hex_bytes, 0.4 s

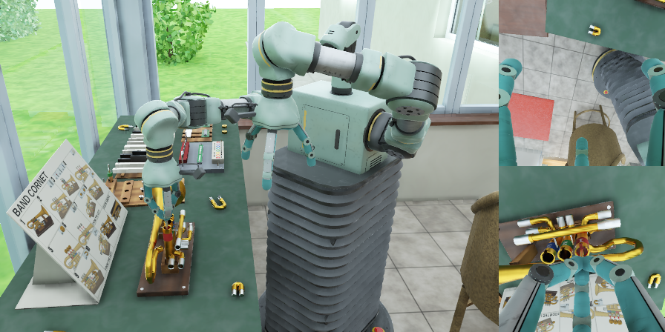R -202 549 893, 1 100 0, -60 1 -80, 0, tips 0 -5 147, 4 3 147, -6 4 147. L 53 374 799, 0 100 0, -73 0 69, 142, tips 0 82 147, 71 -41 147, -71 -41 147. Base. Camera 735, 0 43 90, 100 0 0

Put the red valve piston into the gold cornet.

46C69A6CF800800800D898006F781390B89A81C70389181F8077FD803800800800000800800800800800800800800800800800800
